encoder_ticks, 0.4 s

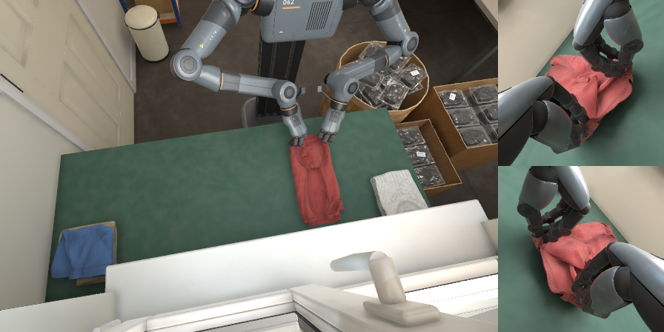R joints 56 58 -97 130 8 -61 87, 435 -34 39, 5 -1 -100, 91 41 4, 0, tips 17 48 119, 24 55 123, 6 59 124, -13 54 121. L joints 12 51 -56 131 6 -64 49, 436 79 41, 6 1 -100, -90 43 -6, 0, tips 16 -44 121, 24 -55 124, 6 -57 124, -13 -51 121. Torso joints 644. Base. Camera 910 -296 974, -37 5 -93, 12 99 1
2684,2703,948,3523,2134,1350,3037,0,17,48,119,24,55,123,6,59,124,-13,54,121,2187,2623,1415,3543,2116,1319,2607,0,16,-44,121,24,-55,124,6,-57,124,-13,-51,121,644,0,0,2048

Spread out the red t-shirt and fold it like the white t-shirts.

2751,2741,983,3571,2247,1339,3009,0,21,71,106,23,38,116,6,47,119,-13,53,121,2247,2634,1463,3587,2226,1241,2587,0,21,-72,106,22,-36,115,6,-46,120,-13,-51,121,644,0,0,2048
